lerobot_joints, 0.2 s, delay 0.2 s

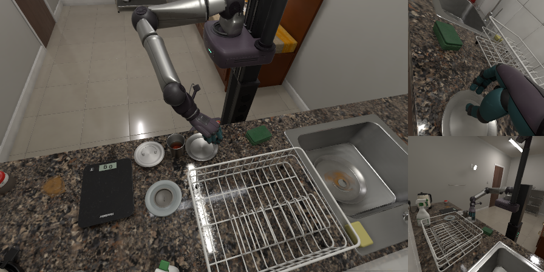R joints 0 99 75 97 -58 45 -63, 229 421 48, -14 11 -98, -75 63 18, 26, tips 15 26 124, 23 67 125, 6 68 126, -10 40 66, -22 39 60. Torso joints 864. Camera 405 824 679, -19 -55 -82, -97 25 6
{"j1.pos": -0.2, "j2.pos": 98.6, "j3.pos": 74.7, "j4.pos": 96.6, "j5.pos": -58.1, "j6.pos": 45.3, "j7.pos": -63.1, "grip.pos": 27, "thumb_x.pos": 15.3, "thumb_y.pos": 26.5, "thumb_z.pos": 124.5, "index_x.pos": 23.3, "index_y.pos": 67.4, "index_z.pos": 125.1, "middle_x.pos": 6.1, "middle_y.pos": 68.0, "middle_z.pos": 125.6, "ring_x.pos": -9.7, "ring_y.pos": 40.0, "ring_z.pos": 66.3, "little_x.pos": -21.7, "little_y.pos": 39.1, "little_z.pos": 60.0, "t1.pos": 864.5}

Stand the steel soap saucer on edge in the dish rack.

{"j1.pos": 2.4, "j2.pos": 95.2, "j3.pos": 72.7, "j4.pos": 101.2, "j5.pos": -60.2, "j6.pos": 38.8, "j7.pos": -55.4, "grip.pos": 27, "thumb_x.pos": 15.1, "thumb_y.pos": 25.7, "thumb_z.pos": 123.7, "index_x.pos": 23.3, "index_y.pos": 66.7, "index_z.pos": 124.9, "middle_x.pos": 6.9, "middle_y.pos": 68.1, "middle_z.pos": 125.0, "ring_x.pos": -9.7, "ring_y.pos": 39.9, "ring_z.pos": 66.4, "little_x.pos": -21.5, "little_y.pos": 39.1, "little_z.pos": 60.1, "t1.pos": 864.5}
